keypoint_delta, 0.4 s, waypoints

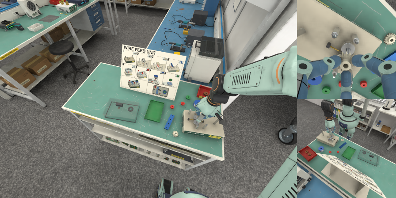R 277 574 291, 0 100 1, -98 -1 18, 21, tips 0 -18 146, 16 9 146, -16 9 146. Base. Camera 1525, 0 82 58, 100 0 0

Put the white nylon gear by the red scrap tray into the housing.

R496507498486500500514500496t500505498i490495495m511495495 B499500500
